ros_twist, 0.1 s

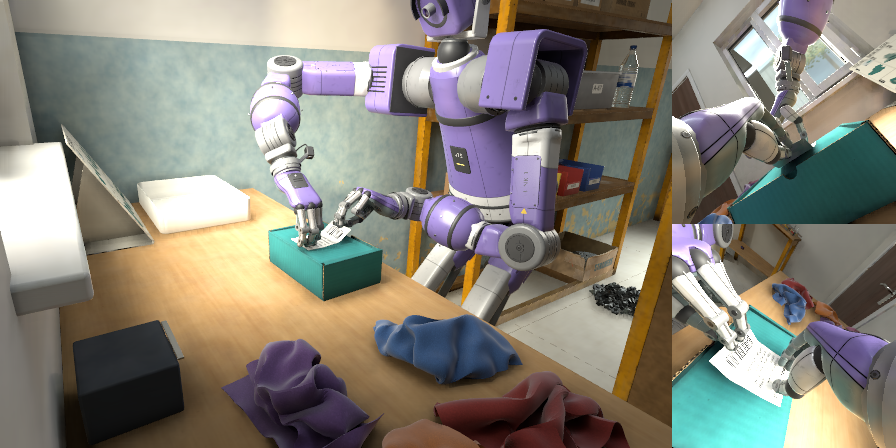R 466 -14 832, 0 1 -100, -2 100 1, 22, tips 15 28 124, 21 65 125, 5 65 125, -12 66 122. L 375 -24 844, 85 7 -53, -53 0 -85, 0, tips 13 -42 124, 22 -52 125, 4 -52 125, -10 -43 56. Base. Camera 870 729 1155, -51 -80 -33, -85 53 2

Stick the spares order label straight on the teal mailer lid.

right_twist: {linear: {x: 0.000, y: 0.000, z: 0.000}, angular: {x: 0.00, y: 0.00, z: 0.00}}
right_gripper: {position: 0.023}
right_thumb: {thumb_x: 0.000, thumb_y: 0.000, thumb_z: 0.000}
right_index: {index_x: 0.000, index_y: 0.000, index_z: 0.000}
right_middle: {middle_x: -0.011, middle_y: 0.008, middle_z: -0.002}
right_ring: {ring_x: 0.000, ring_y: 0.000, ring_z: 0.000}
left_twist: {linear: {x: -0.018, y: -0.004, z: 0.008}, angular: {x: 0.00, y: 0.00, z: 0.00}}
left_gripper: {position: 0.000}
left_thumb: {thumb_x: 0.000, thumb_y: 0.000, thumb_z: 0.000}
left_index: {index_x: 0.000, index_y: 0.000, index_z: 0.000}
left_middle: {middle_x: 0.000, middle_y: 0.000, middle_z: 0.000}
left_ring: {ring_x: 0.000, ring_y: 0.000, ring_z: 0.000}
cmd_vel: {linear: {x: 0.000, y: 0.000}, angular: {z: 0.00}}
